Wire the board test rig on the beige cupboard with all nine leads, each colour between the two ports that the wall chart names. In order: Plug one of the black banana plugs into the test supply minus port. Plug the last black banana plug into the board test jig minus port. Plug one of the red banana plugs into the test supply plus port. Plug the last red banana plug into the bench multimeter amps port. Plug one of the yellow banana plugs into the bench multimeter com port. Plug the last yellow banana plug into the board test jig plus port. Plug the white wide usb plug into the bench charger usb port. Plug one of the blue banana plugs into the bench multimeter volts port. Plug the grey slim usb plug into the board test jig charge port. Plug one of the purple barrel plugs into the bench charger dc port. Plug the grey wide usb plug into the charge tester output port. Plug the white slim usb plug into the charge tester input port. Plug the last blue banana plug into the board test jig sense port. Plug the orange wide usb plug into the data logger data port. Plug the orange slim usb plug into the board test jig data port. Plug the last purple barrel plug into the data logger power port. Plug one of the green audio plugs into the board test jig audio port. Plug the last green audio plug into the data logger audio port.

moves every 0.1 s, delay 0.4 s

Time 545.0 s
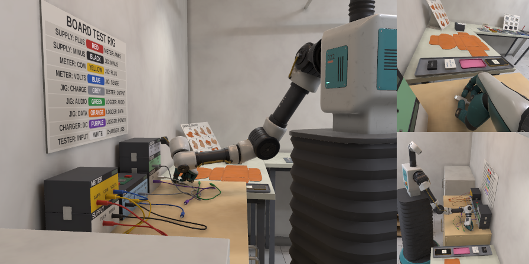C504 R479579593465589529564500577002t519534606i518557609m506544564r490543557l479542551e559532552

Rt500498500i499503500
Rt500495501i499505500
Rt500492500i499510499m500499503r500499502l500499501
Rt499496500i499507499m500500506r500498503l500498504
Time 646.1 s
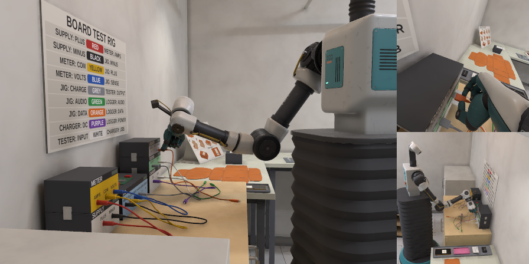C504 R465542570459591509510495599005t518532607i518559609m506545563r490543556l478541551e557531538

R500499499t501506497i502492496m500500501r500500501l500500501
R500499499t501509495i502490494
R499499499r500500499
R499498499t501510495i502489494m500500499r500500499l500500499
hold
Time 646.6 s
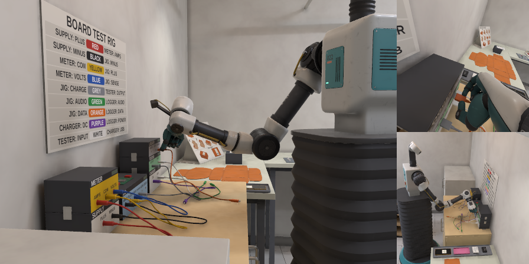C504 R464542570458591509510495599005t518532607i518559609m506545563r490543556l478541551e556531538

R499497499
hold
R498498499t501511495i502488494l501501500
Rt501513493i502486492
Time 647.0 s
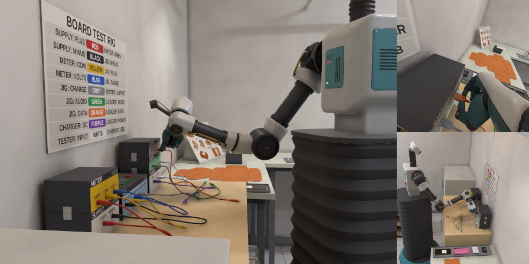C504 R464542570458591509510495599004t518533606i518559608m506545564r490543556l478541552e556531538

R498498500t502515493i503485491
Rt502516491i502483489
Rt503518490i502481487
R499499499t504520488i505479486
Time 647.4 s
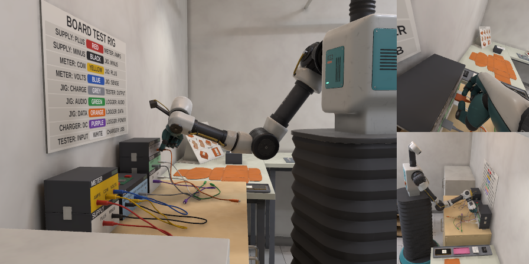C504 R463542570458591509510495599004t517533606i519559609m506545563r490543556l478541551e555531538

hold
hold
R498497498499500494500
R498496498499500490500
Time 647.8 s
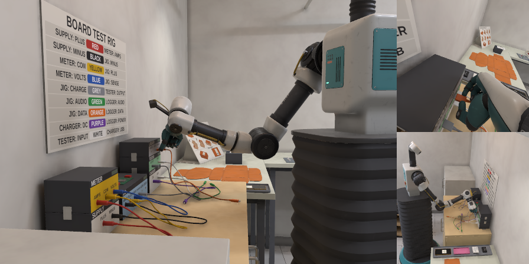C504 R463542570458590509510495599004t517533606i518559609m506545563r490543556l478542551e555530538

R498497498499500495500
R499500498500500505500
R499501498501500512500
R499501499502500511500
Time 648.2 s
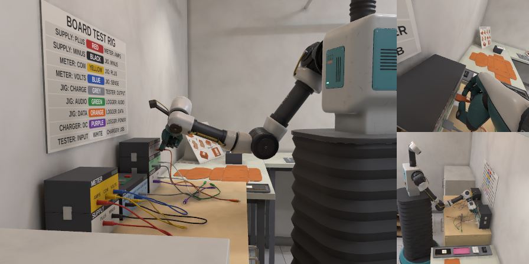C504 R463542570460591508510495599004t517533606i518559609m506545563r490543556l478542551e554530538

R499499499501499503500
R498497499499499494500
R497495499498500488500
R497495499498500487500
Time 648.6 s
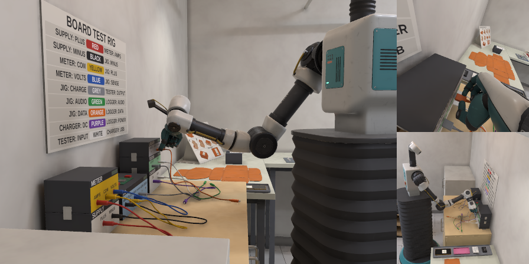C504 R463542570459591508510496599004t517533606i518559609m506545563r490543556l478542551e554530538

R497497499500500496500
R498500498501500506500
R499502498502500513500
R499502498502499513500
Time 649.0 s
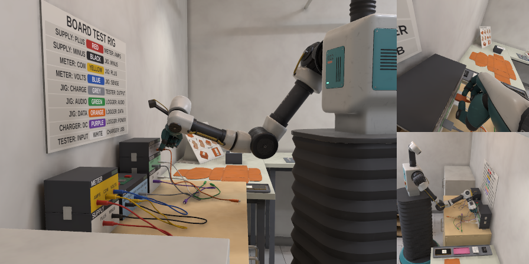C504 R463542570461592508510496599004t517533607i518559609m506545563r490543556l478542551e553529538

R499500499501499504500
R498497499499500494500
R497495499498500487500
R497495499498500488500
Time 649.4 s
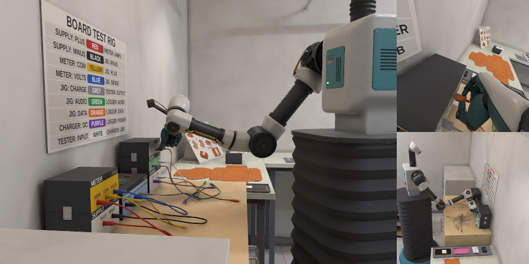C504 R463542570460591508510495599004t517533606i518559609m506545563r490543556l478542551e554530538

R497498499500500497500
R499501499501500508500
R499501498
R499500498501499506500
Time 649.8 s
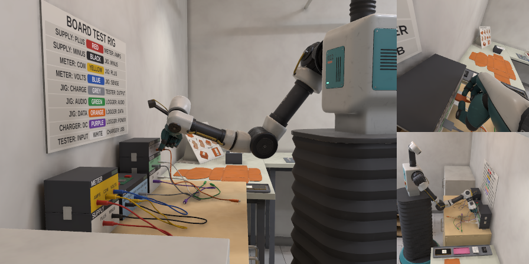C504 R463542570462592508510495599004t517533607i518559609m506545563r490543556l478542551e553529537

hold
hold
R498499499500500500500
hold
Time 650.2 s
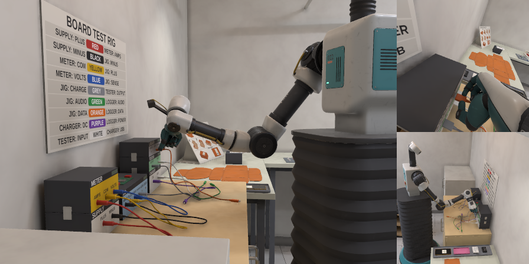C504 R463542570459591508510495599004t517533607i518559609m506545563r490543556l478542551e554530538

hold
R498497499499500494500
R497496499499500490500
R497497499499500495500
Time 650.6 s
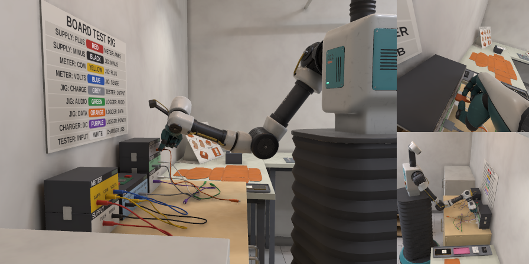C504 R463542570458590509510495599004t517533607i518559609m506545563r490543556l478542551e555530538

R498500499501500505500
R499502499501500511500
R499502499502499511500
R498500499501499504500
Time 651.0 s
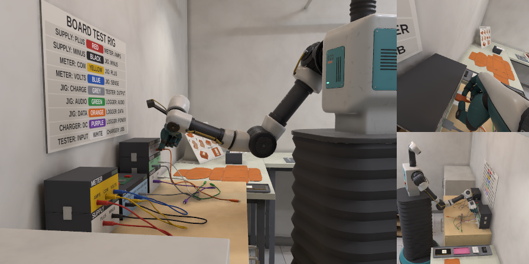C504 R463542570464593508510495599004t517533607i518559609m506545563r490543556l478542551e552528537

R497498499500500495500
R497496499498500489500
R496495499498500488500
R497497499499500496500
